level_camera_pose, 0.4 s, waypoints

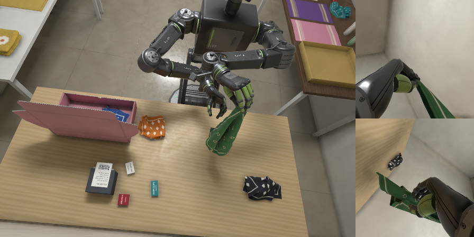R 267 851 428, -23 12 -97, 97 1 -23, 22, tips 15 29 124, 21 66 126, 4 65 125, -12 66 122, -27 68 109. L 282 577 318, 45 47 -76, -23 88 41, 0, tips 16 -46 123, 22 -54 127, 4 -48 124, -13 -47 121, -28 -49 110. Base. Camera 1082, 9 90 42, 100 -10 0
R567713357477512403597501477022t500500500i500500500m500500500r500500500l500500500 L571644330545547424477588541000t500500500i500500500m500500500r500500500l500500500 B500500500

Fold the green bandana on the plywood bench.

R566716356477510403597500477022i500500499 L570648330545547424477589541000t501486494i498514495m501502498
